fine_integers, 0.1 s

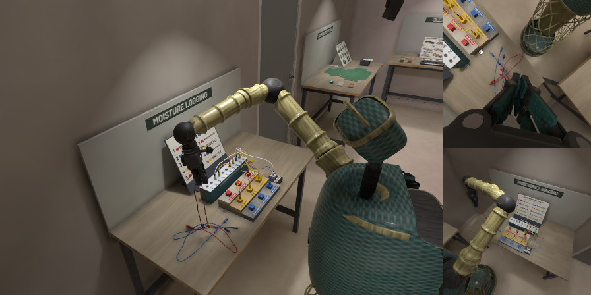R 658 -60 427, -20 -5 -98, -30 95 1, 2. Base. Camera 228 808 1166, 31 -80 -52, -94 -33 -5
65845,-5951,42737,4440,-29021,317,237,0,0,0

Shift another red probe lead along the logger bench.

65814,-5910,45415,4439,-29011,346,0,2,0,-4
